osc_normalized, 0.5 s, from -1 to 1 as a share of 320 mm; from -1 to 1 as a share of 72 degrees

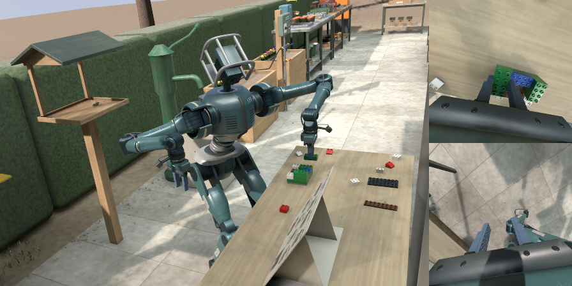R 235 -425 136, 1 0 -100, -99 -14 -1, 46. L 365 228 103, -1 1 -100, 53 -84 -1, 31. Base. Camera 1571 -1064 917, -79 49 -38, 56 82 -10

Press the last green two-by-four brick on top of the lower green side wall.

[0.000, 0.000, 0.000, 0.000, 0.000, 0.000, 0.17, -0.025, -0.052, -0.028, 0.004, -0.002, -0.024, 0.99, 0.000, 0.000, 0.000]
